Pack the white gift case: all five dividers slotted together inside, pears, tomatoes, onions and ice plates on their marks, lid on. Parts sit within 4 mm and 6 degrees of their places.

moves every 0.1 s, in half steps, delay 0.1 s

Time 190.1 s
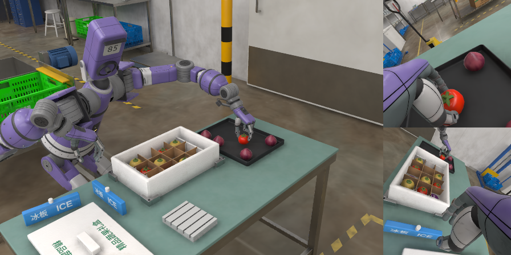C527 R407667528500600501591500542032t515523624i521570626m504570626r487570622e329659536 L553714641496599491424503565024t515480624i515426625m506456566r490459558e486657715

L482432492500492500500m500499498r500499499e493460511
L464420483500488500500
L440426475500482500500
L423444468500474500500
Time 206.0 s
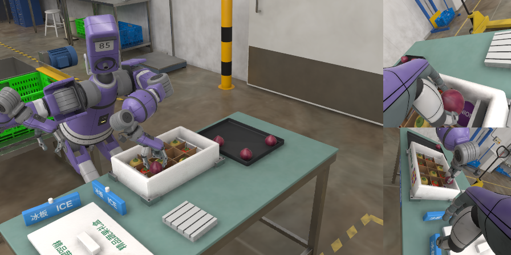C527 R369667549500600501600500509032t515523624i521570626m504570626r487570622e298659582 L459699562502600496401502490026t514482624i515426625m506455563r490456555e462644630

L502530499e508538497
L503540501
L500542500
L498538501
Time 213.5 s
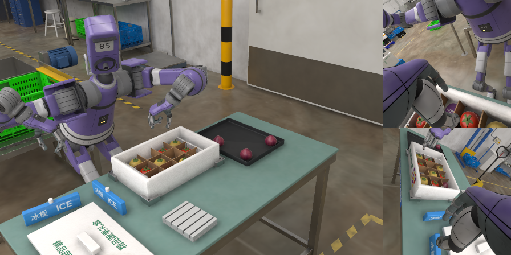C527 R369667549500600500600500509032t515523624i521570626m504570626r487570622e298658582 L460681612496599510600503504031t515485624i515422625m506457575r490460566e501650674

L500536500501500497500t501493500i500506500m500500498r500500498
L500552500t501497500i500502500m500500499r500501500
L500558500t500501500i500499500
L500556500m500500501r500500501
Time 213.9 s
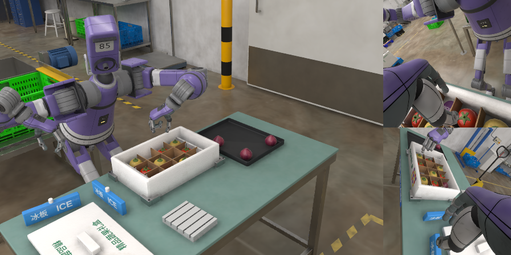C527 R369667549500600500600500509032t515523624i521570626m504570626r487570622e298658582 L460688612498599510600502505025t515481624i515426625m506457573r490460565e502653674

L500546500e503518508
L500536500
L500526500
L500514500
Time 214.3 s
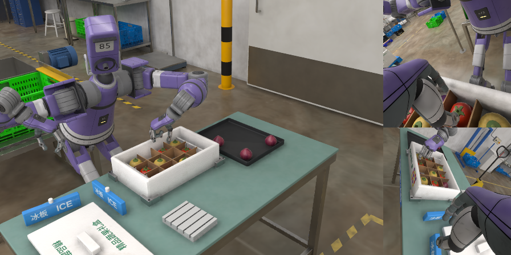C527 R369667549500600501600500509032t515523624i521570626m504570626r487570622e298659582 L460698612498599510600502505029t515483624i515423625m506457574r490460566e502658675

hold
hold
L504514499
L508528497
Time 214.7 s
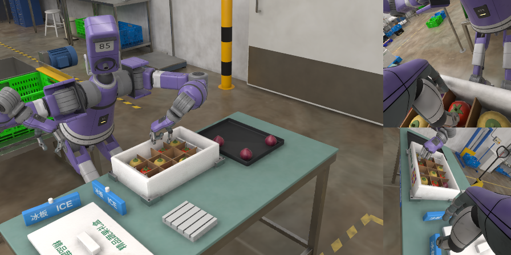C527 R369667549500600500600500509032t515523624i521570626m504570626r487570622e298659582 L460700612498599510600502505029t515483624i515423625m506457574r490460566e502659675

L506536500
L502536499
L500532500
L500526500
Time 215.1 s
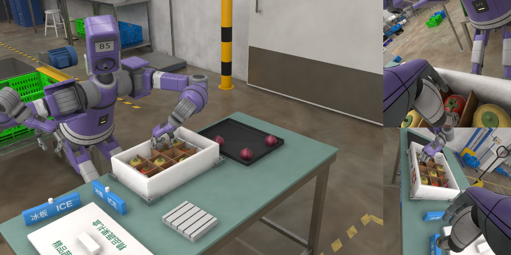C527 R369667549500600500600500509032t515523624i521570626m504570626r487570622e298659582 L461707612498599510600502505029t515483624i515423625m506457574r490460566e502663675

hold
L500504500
L502504499501500502500
hold
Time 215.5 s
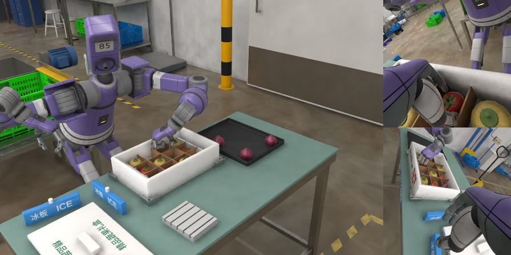C527 R369667549500600500600500509032t515523624i521570626m504570626r487570622e298658582 L461710612498599510600502505028t516483624i515423625m506457574r490460566e502664676

hold
L500504500t499498501i500503500
Lt499495500i500505500e501494502
Lt499495500
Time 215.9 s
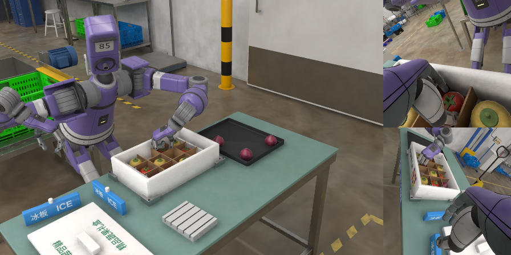C527 R369667549500600500600500509032t515523624i521570626m504570626r487570622e298659582 L461710612498599510600502505028t516482624i515423625m506457574r490460566e502664675

Lt499500500i500505500
Lt500499500i500502500
Lt500494499i500505499m500500499r500500499
Lt500492499i500506499m500500497r500500497
Lt500492499i500507499
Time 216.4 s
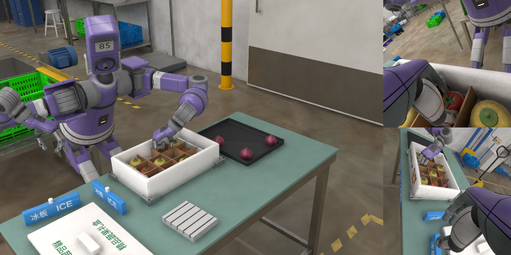C527 R369667549500600501600500509032t515523624i521570626m504570626r487570622e298658582 L461711612497599510600502505022t515479624i515428625m506457574r490460566e502663676

Lt500495499i500504499m500500497r500500497
Lt500496499m500500497r500500497
L498500501m500500497r500499498
L497500503
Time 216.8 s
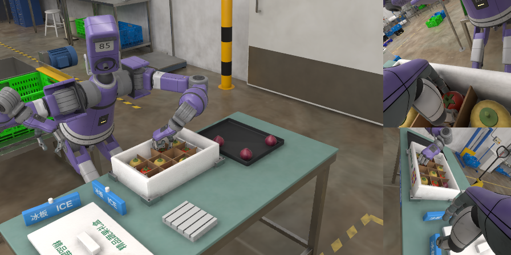C527 R369667549500600501600500509032t515523624i521570626m504570626r487570622e298658582 L461711612497599510600503505020t516478624i515429625m506457570r490460562e502663676

hold
hold
hold
Lt500498500i501502500
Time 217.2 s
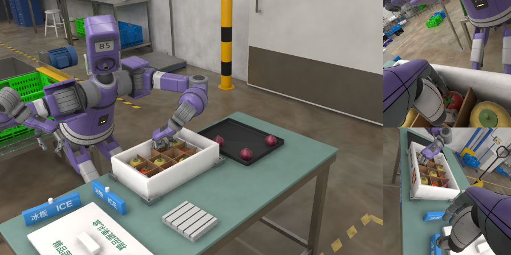C527 R369667549500600500600500509032t515523624i521570626m504570626r487570622e298658582 L461710612497599510600502505020t515477624i515429625m506457568r490459561e502663676

Lt500501500i500500501
L500498500i500499500
Lt500502500i500498500
L500494500t500502500i500497500
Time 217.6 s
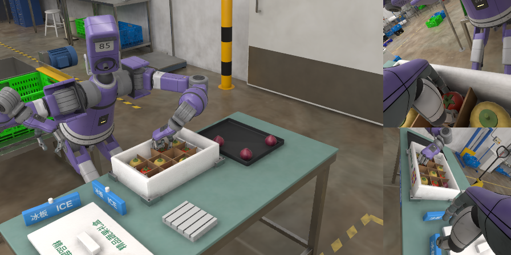C527 R369667549500600500600500509032t515523624i521570626m504570626r487570622e298658582 L461710612497599510600503505021t515479624i515428625m506457568r490459561e502663676

L500486500t500503500i500497500
L500474500t500503500i500497500m500500503r500501502
L503460501t500503500i500497500m500500505r500501504
L513442500497500499500
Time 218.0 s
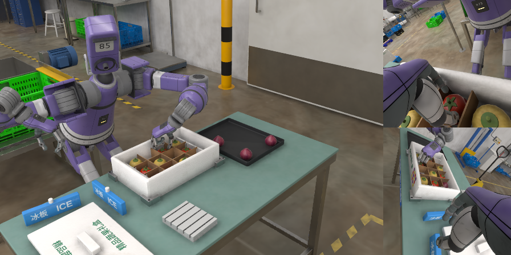C527 R369667549500600501600500509032t515523624i521570626m504570626r487570622e298658582 L460707612497599510600503505026t515481624i515425625m506457569r490459561e502662676

L530434500496500499500m500500503r500500503
L561462499493498498500e505478515
L587498498490498497500e506494523
L587518500490500497500e505508519
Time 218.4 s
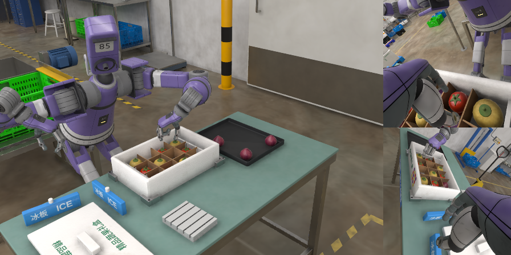C527 R369667549500600501600500509032t515523624i521570626m504570626r487570622e298659582 L470697612498600506600501505028t515483624i515423625m506457574r490460566e503657678

L572518499490500497500e504506516
L553516500
L538508499495500498500
L519504500
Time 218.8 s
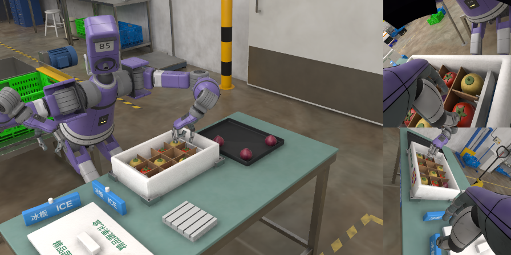C527 R369667549500600501600500509032t515523624i521570626m504570626r487570622e298659582 L485700612499600500600501505028t515483624i515423625m506457574r490460566e504659681

L508502499
hold
hold
L498516501
L499530498
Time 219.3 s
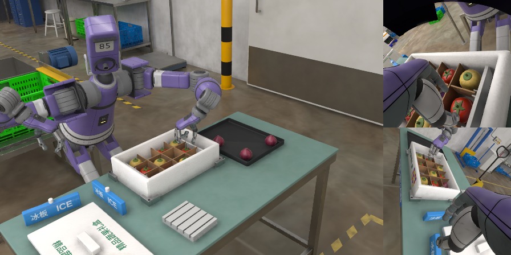C527 R369667549500600501600500509032t515523624i521570626m504570626r487570622e298659582 L486700612500600499600500505028t515483624i515423625m506457574r490460566e504659681

L499538498
L500536500
L500532500
L500524500
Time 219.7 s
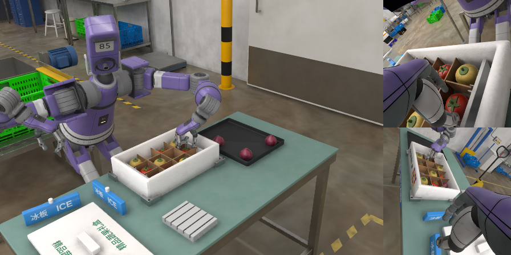C527 R369667549500600501600500509032t515523624i521570626m504570626r487570622e298659582 L486708612500600499600500505028t515483624i515423625m506457574r490460566e504663681

L500514500
Lt498502500
Lt498503501
Lt498504501
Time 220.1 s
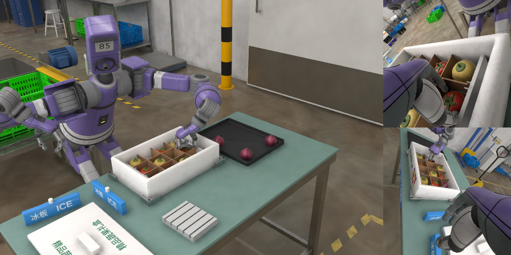C527 R369667549500600500600500509032t515523624i521570626m504570626r487570622e298659582 L486711612500600499600500505027t516481624i515423625m506457574r490460566e504664682

Lt498502500i500503500
Lt499501500i500505500
Li500505500
Li500505500
Li500505500
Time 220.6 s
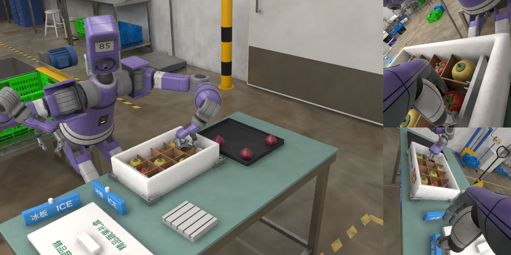C527 R369667549500600500600500509032t515523624i521570626m504570626r487570622e298659582 L486711612500600499600500506024t516481624i515427625m506457574r490460566e504664682

Li500505500
Lt499496499i500502499
Lt499492499i501506499m500499498r500500498
Lt499492499m500500497r500500497
Lt499493499i501507499m500500497r500500497
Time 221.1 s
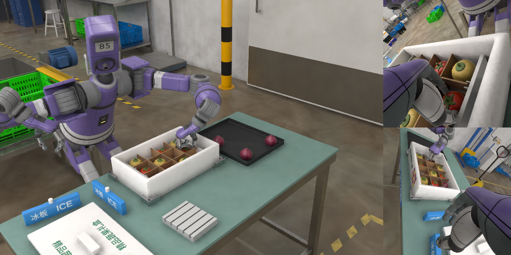C527 R369667549500600500600500509032t515523624i521570626m504570626r487570622e298659582 L486711612500600499600500506022t516480624i515430625m506457573r490460565e504664682

Li501508498m500500497r500500497
Lm500500497r500500497
L497500499t499496499i500504499m500500497
Lr500499498
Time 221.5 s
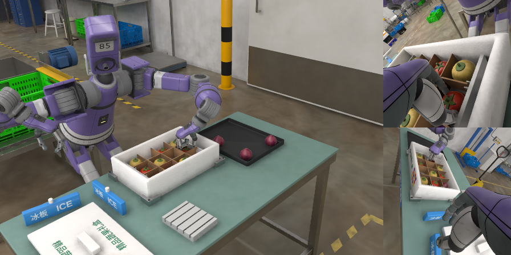C527 R369667549500600500600500509032t515523624i521570626m504570626r487570622e298659582 L486711612500600499600500506021t516480624i515431625m507456569r490460561e504664682

L497500499t500495500r500499499
Lr500499500
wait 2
Lt500497500i500503500
Lt500499500i500501500
L500500500t500501500i500499500
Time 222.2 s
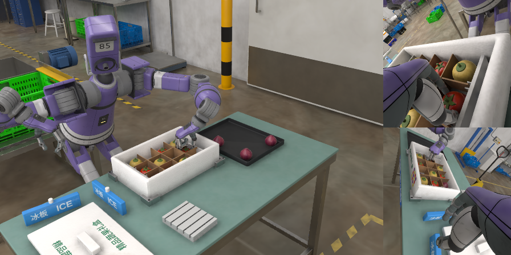C527 R369667549500600500600500509032t515523624i521570626m504570626r487570622e298659582 L486711611500600499600500505022t515480625i515430625m507457567r490459560e504664681

L500498500t500501500
L500494500t500502500i500498500
L500486500t500503500i500498500
L501474502t500504500i500495500m500500502r500500501e501482504
L501462502501498502500t500502500i500495500m500500504r500501503
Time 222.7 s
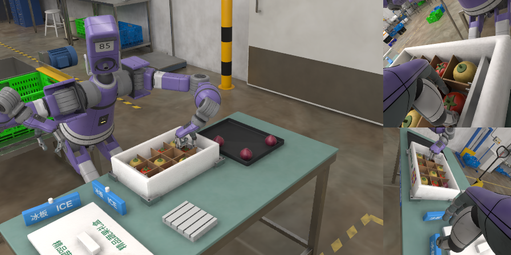C527 R369667549500600501600500509032t515523624i521570626m504570626r487570622e298659582 L486710611500600499600500505024t515482625i515428625m507457567r490459560e504664681

L506440506501494502500m500500505r500501504
L515424512501488502500m500500504r500501504
L527432522503476501500
L539452531503468501500m500500502r500500502e507476549
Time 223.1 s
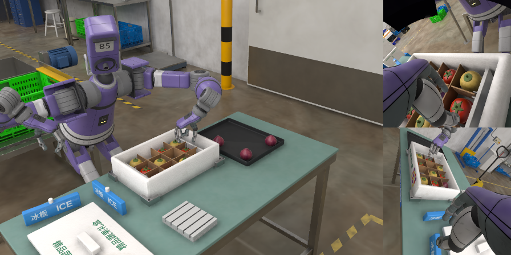C527 R369667549500600501600500509032t515523624i521570626m504570626r487570622e298659582 L487697613499600499599501510030t515484625i515423625m507457572r490460564e504658683

L543480536503464503500e507486559
L545498537503462503500
L543508536503464503500
L545508537503462501500
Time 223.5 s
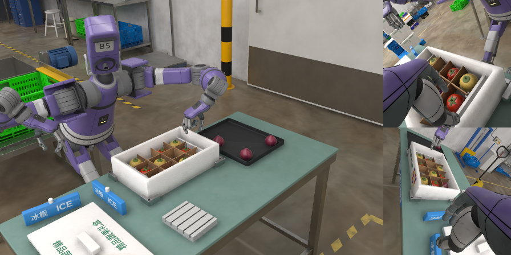C527 R369667549500600501600500509032t515523624i521570626m504570626r487570622e298659582 L496691620497600501594502535030t515484625i515423625m507457574r490460566e506655695

L545510537504462501500
L543510536503464503500
L543508536503464503500
L545508537503464501500
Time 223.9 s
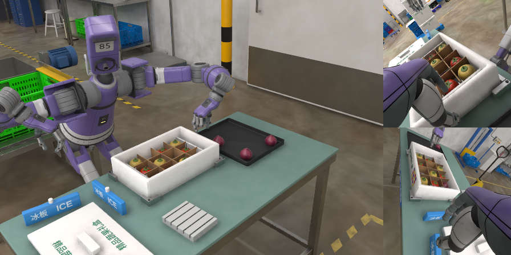C527 R369667549500600501600500509032t515523624i521570626m504570626r487570622e298659582 L505693628495600503580502560030t515484625i515423625m507457574r490460566e505657706

L545510537503464501500e493496545
L543510536503462503500
L543508536503462503500
L540512534504466501500
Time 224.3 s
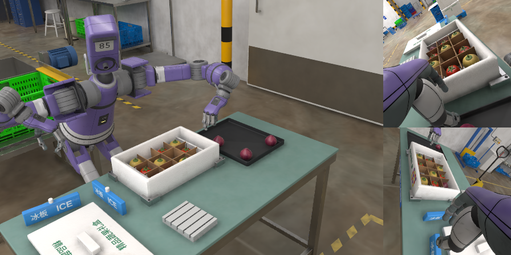C527 R369667549500600500600500509032t515523624i521570626m504570626r487570622e298658582 L514695635493600503563502577030t515484625i515423625m507457574r490460566e504657716

L536522528503472501500
L526534520503478501500
L516538514502488499500
L505532507500496500500
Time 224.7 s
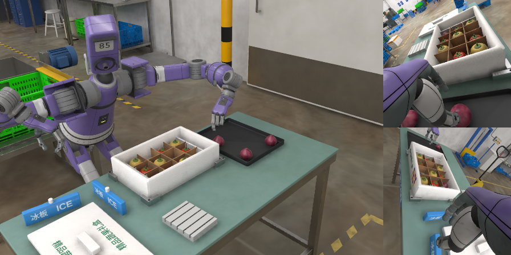C527 R369667549500600501600500509032t515523624i521570626m504570626r487570622e298658582 L522699642490599503543501590030t515484625i515423625m507457574r490460566e502658723

L500518500
hold
hold
L500500500
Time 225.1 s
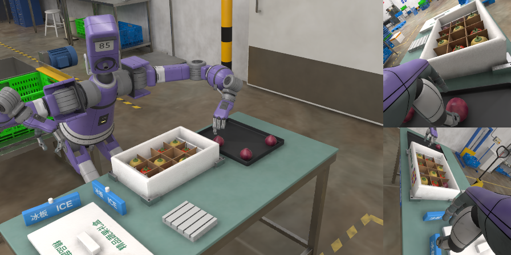C527 R369667549500600500600500509032t515523624i521570626m504570626r487570622e298658582 L523704643490599503540501592030t515484625i515423625m507457574r490460566e502660724

L502502499t500502500i500497500
L502516495t500504500i500495500
L503532490499500498500
L502544493
L501548496
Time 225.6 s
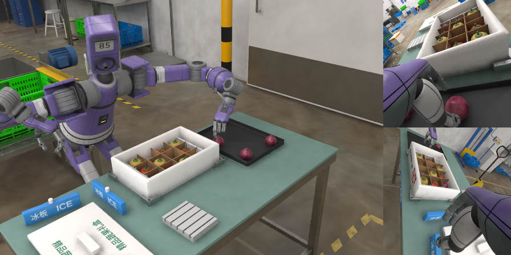C527 R369667549500600501600500509032t515523624i521570626m504570626r487570622e298658582 L523709642491600503540501592035t515488625i515419625m507457574r490460566e502661723

L499540498
L500526500
L500512500
L500504500
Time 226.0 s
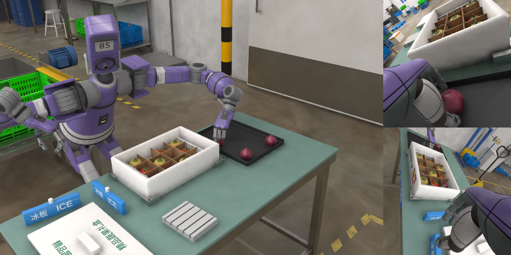C527 R369667549500600500600500509032t515523624i521570626m504570626r487570622e298658582 L524716641491600503540501592036t515488625i515418625m507457574r490460566e502663723

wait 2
Lt500497500i500503500
Lt500494500i500505500
Li500505500
Lt500495500i500505500
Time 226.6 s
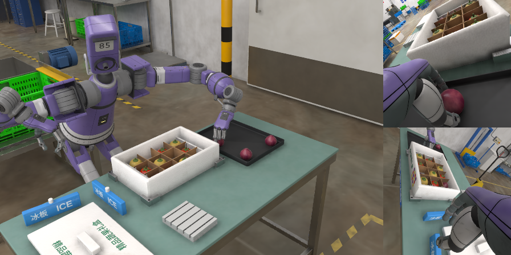C527 R369667549500600501600500509032t515523624i521570626m504570626r487570622e298658582 L524717641491600503540501592030t515484625i515422625m507457574r490460566e502664723

Lt500496500i500505500
Lt500498499i501503500
Lt500493498i501507499m500500498r500500498
Lt500489498i501511498m500500497r500500497
Lt501489498m500500497r500500497
